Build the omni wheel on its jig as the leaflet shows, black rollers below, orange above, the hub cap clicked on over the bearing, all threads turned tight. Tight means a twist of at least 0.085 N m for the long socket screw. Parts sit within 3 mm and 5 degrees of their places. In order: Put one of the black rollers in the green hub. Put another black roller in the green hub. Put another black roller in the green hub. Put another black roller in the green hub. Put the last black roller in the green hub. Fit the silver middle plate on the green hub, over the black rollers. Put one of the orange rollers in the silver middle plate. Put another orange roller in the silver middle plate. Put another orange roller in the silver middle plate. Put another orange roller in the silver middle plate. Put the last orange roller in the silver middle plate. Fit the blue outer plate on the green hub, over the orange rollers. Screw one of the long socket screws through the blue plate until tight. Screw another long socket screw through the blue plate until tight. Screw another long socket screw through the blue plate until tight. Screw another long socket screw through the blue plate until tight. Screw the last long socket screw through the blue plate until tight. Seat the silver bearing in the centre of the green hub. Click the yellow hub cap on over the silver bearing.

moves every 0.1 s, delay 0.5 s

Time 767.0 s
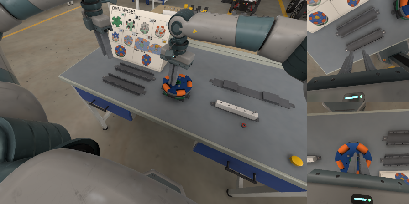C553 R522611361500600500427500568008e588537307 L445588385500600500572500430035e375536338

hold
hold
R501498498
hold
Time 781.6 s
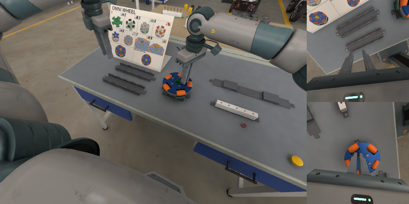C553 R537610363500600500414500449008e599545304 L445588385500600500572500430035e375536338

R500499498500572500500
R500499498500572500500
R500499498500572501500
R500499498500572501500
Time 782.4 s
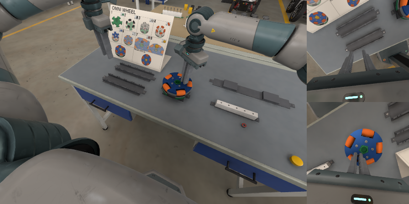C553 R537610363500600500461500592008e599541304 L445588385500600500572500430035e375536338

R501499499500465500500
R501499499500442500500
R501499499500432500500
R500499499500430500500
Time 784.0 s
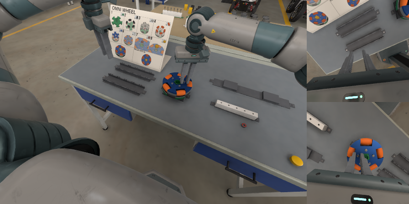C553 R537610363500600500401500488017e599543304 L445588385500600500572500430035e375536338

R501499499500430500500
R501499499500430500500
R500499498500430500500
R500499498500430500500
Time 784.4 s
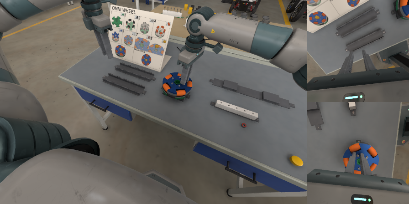C553 R537610363500600500442500418017e599544304 L445588385500600500572500430035e375536338

R500499498500429500500
R501499499500429500500
R500499499500430500500
R500499499500430500500
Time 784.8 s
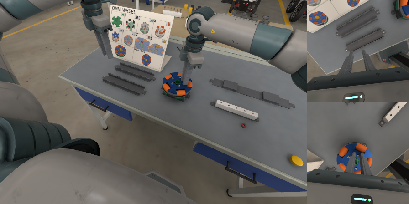C553 R537610363500600500521500402017e599545304 L445588385500600500572500430035e375536338

R500500499500430500500
R500500498500430500500
R501499498500430500500
R501499498501444500500
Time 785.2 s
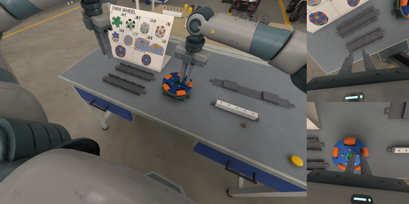C553 R537610363500600500587500450017e599546304 L445588385500600500572500430035e375536338

R501499499501466500483
R500499499
hold
hold
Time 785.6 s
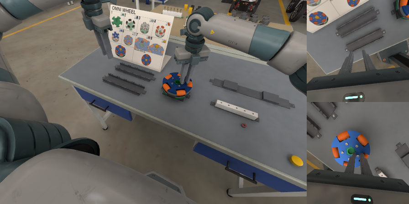C553 R537611363500600500595500530017e599546304 L445588385500600500572500430035e375536338

R500499499500504500500
R500499499500524500500
R500499499500547500500
R500499499500564500500
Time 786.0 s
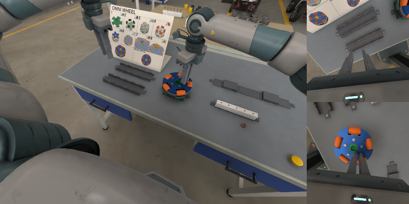C553 R537610363500600500576500565009e599547304 L445588385500600500572500430035e375536338

R500499499500570500500
R500499499500572500500
R500499499501572500500
R500499499501572500500
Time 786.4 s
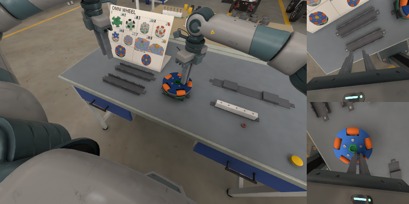C553 R537610363500600500585500553009e599547304 L445588385500600500572500430035e375536338

R501499499501572500500
R501498499500572501500
R501498499500572501500
R501498499500572500500
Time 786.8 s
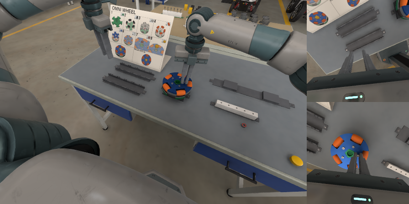C553 R537611363500600500597500475009e599546304 L445588385500600500572500430035e375536338

R501498499501572500500
R501498498501573500500
R501498498500573500500
R501498498500572500500
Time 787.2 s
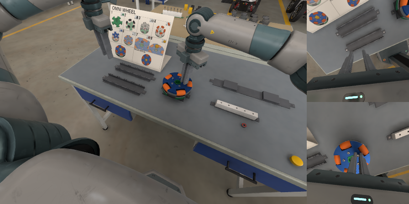C553 R537611363500600500545500411009e599546304 L445588385500600500572500430035e375536338

R501498498500572500500
R501498498500572500500e496494502
R501498498500572500500
R501498498500572500500
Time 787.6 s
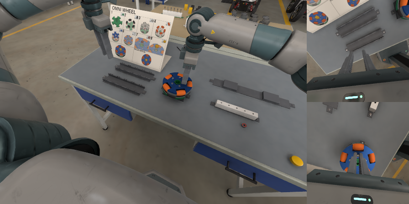C553 R537611363499600500462500408009e599545304 L445588385500600500572500430035e375536338

R500498498500572500500
R500498498500572500500
R500498498500572500500
R500498498500572500500
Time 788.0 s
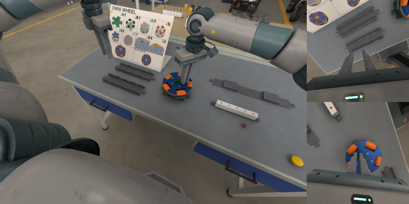C553 R537610363500600500405500468009e600544304 L445588385500600500572500430035e375536338

R500498498500572500500
R500498498500573501500
R500498498500573501500
R500498498500572501500
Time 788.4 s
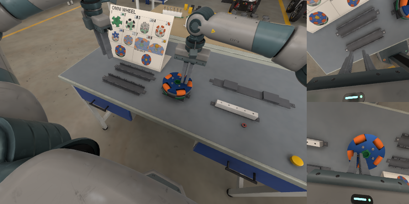C553 R537610363500600500414500550009e599542304 L445588385500600500572500430035e375536338

R500498498500555500500
R500498498500532500510
R500498498500496500508
R500498498500465500500
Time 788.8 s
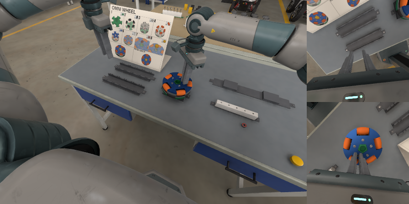C553 R537610363500600500481500598009e599541304 L445588385500600500572500430035e375536338

R500498498500442500500
R500498498500433500500
R500498498500430500500
R500499499500430500500
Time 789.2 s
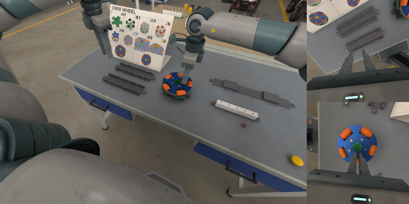C553 R537610363500600500539500592009e599540304 L445588385500600500572500430035e375536338

R501500499500430500500
R500499499500430500500
R501499499500429500500
R500499499500429500500
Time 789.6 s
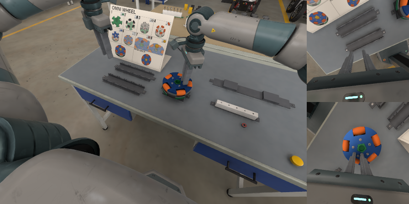C553 R537610363500600500476500597017e599541304 L445588385500600500572500430035e375536338

R500499499500430500500
R500499499500430500500
R501499499500430500500
R501499498500430500500
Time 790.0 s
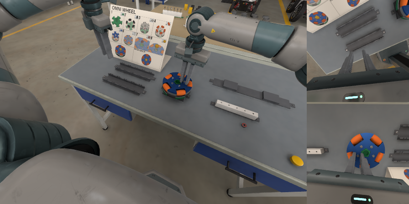C553 R537610363500600500412500548017e599542304 L445588385500600500572500430035e375536338

R500499498500430500500
R500499498500430500500
R500499499500430500500
R501499499500430500500
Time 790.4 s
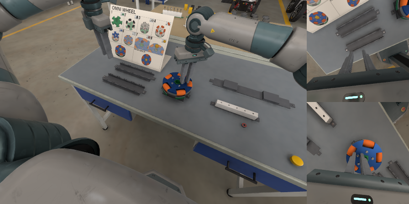C553 R537610363500600500405500468017e599543304 L445588385500600500572500430035e375536338

R501499499500429500500
R501499499500429500500
R500499498500430500500
R500499498500430500500
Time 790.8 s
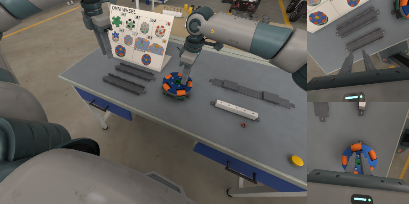C553 R537610363500600500460500408017e599544304 L445588385500600500572500430035e375536338

R500499498500430500500
R500499499500430500500
R500500499500430500500
R500500499500430500500
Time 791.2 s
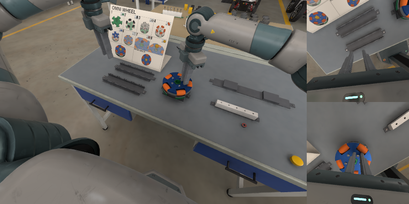C553 R537610363500600500541500409017e599545304 L445588385500600500572500430035e375536338

R500499499500430500500
R501499499500430500500
R501499498500444500500
R501499498500465500483
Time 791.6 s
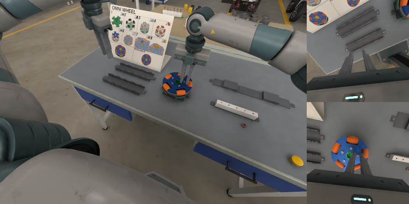C553 R537610363500600500595500469017e599546304 L445588385500600500572500430035e375536338

hold
hold
hold
R500499499500501500500
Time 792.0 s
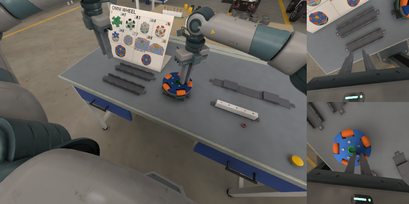C553 R537610363499600500588501548017e599546304 L445588385500600500572500430035e375536338

hold
hold
R500499499501524500500
R500499499501548500500
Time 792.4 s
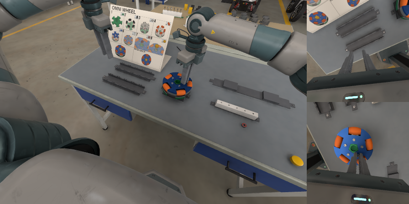C553 R537610363500600500576501565009e599547304 L445588385500600500572500430035e375536338

R500499499500566500500
R500499499500571500500
R500499499500572500500
R500499499500572500500
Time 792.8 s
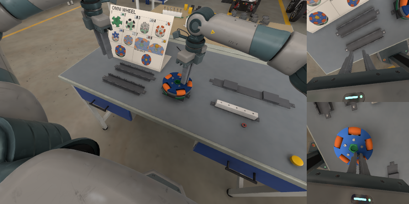C553 R537610363500600500577501564009e599547304 L445588385500600500572500430035e375536338

R500499499500572500500
R500499499500572500500
R501498499500572500500
R501498499500572500500
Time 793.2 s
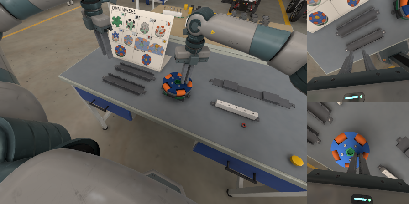C553 R537610363500600500600500496009e599546304 L445588385500600500572500430035e375536338

R501498498500572500500
R501498498501572500500
R501498498501572500500
R501498498500572500500
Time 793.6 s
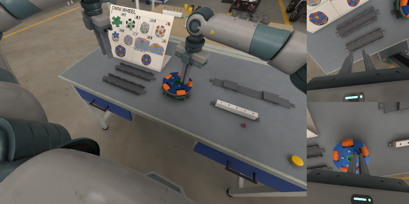C553 R537610363500600500563500422009e599546304 L445588385500600500572500430035e375536338

R501498498500573500500
R501498498500573500500
R500498498500572500500
R500498498500572500500
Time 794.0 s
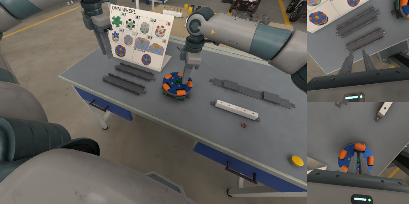C553 R537610363500600500483500402009e599545304 L445588385500600500572500430035e375536338

R500498498500572500500
R500498498500572500500e497494501
R500498498500572500500
R500498498500572500500
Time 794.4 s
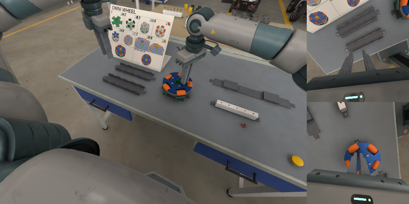C553 R537611363500600500414500449008e599545304 L445588385500600500572500430035e375536338

R500498498500572500500
R500498498500572500500
R500498498500572500500
R500498498500572500500
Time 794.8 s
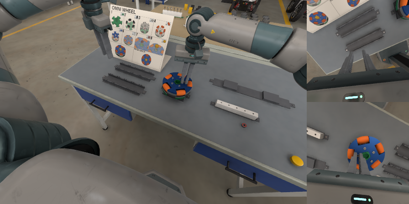C553 R537611363500600500405500531008e599544304 L445588385500600500572500430035e375536338

R500498498500572500500
R500498498500556500500
R500498498500532500510
R500498498500497500508
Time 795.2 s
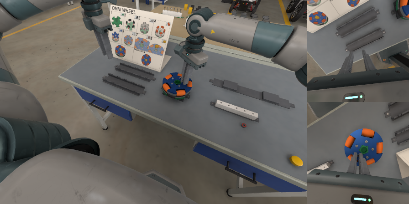C553 R537611363500600500461500592008e599542304 L445588385500600500572500430035e375536338

R500498499500465500500
R501499499500442500500
R501500499500432500500
R501500499500430500500
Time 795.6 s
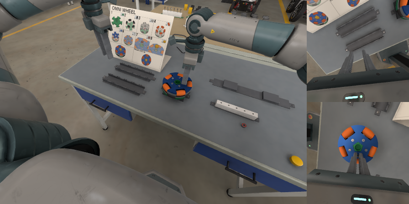C553 R537611363500600500535500594011e599541304 L445588385500600500572500430035e375536338

R500499499500430500500
R500499499500430500500
R500499498500430500500
R501499498500430501500
